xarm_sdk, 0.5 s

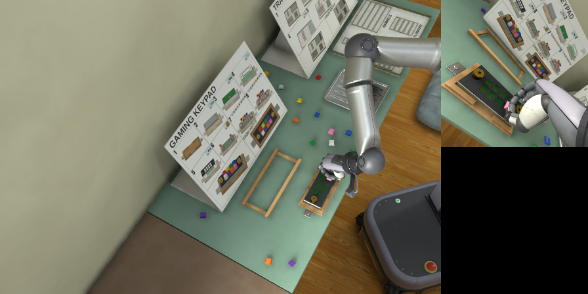R 470 -45 41, 0 0 -100, 62 -79 0, 0, tips 14 31 91, 16 44 92, 5 37 53, -8 36 47. Base. Camera 816 546 1312, -4 -53 -85, -97 24 -10
arm.set_servo_cartesian([469.6, -45.1, 41.3, 180.0, 0.0, 38.0])
arm.set_gripper_position(0)
arm.move_thumb(14.1, 31.2, 90.7)
arm.move_index(15.9, 43.6, 91.8)
arm.move_middle(5.5, 37.5, 52.6)
arm.move_ring(-8.4, 35.8, 46.6)
base.move(0.0, 0.0, 0.0)

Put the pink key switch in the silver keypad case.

arm.set_servo_cartesian([470.0, -45.5, 34.9, 179.9, 0.1, 37.7])
arm.move_thumb(15.2, 36.6, 87.8)
arm.move_index(17.1, 38.4, 88.3)
arm.move_middle(5.5, 37.5, 52.5)
arm.move_ring(-8.3, 35.4, 46.9)
base.move(0.1, 0.1, 0.0)
